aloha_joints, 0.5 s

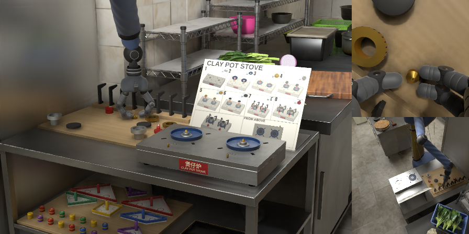R joints 79 52 -115 62 -57 9 6, 805 -656 800, 0 0 -100, -14 99 0, 23, tips 0 -24 159, 15 22 160, -15 22 160. Torso joints 873. Base. Camera -1323 -909 1450, 96 4 -29, 4 -100 -2
[1.375, 0.900, -2.007, 1.076, -0.989, 0.151, 0.113, 0.15, 0.000, -0.024, 0.159, 0.015, 0.022, 0.160, -0.015, 0.022, 0.160, 0.873, 0.000, 0.000, 0.000]

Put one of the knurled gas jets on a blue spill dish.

[1.362, 0.893, -2.005, 1.061, -0.980, 0.153, 0.110, 0.15, 0.000, -0.024, 0.159, 0.015, 0.022, 0.160, -0.015, 0.022, 0.160, 0.873, 0.000, 0.000, 0.000]
